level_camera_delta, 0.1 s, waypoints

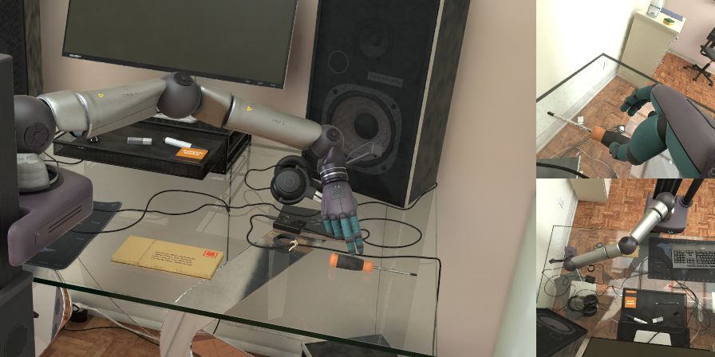R 254 727 1396, 33 94 -10, -8 -8 -99, 52, tips 15 13 124, 23 80 125, 6 80 125, -10 40 66, -22 39 60. Camera 796, 3 39 92, 100 -9 0

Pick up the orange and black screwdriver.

R508533502500498500501t500500500i500500500m500500500r500501500l500500500
